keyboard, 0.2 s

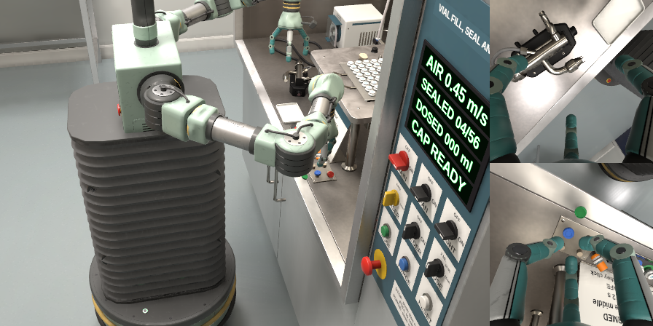R 230 1021 1318, 1 100 0, -12 0 99, 24, tips 0 -20 147, 17 10 146, -17 10 146. L 169 947 1833, -2 97 -24, -7 -24 -97, 121, tips 0 68 147, 59 -34 147, -59 -34 147. Base. Camera 1093, 1 62 78, 100 -1 0

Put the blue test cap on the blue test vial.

R> f9 s1
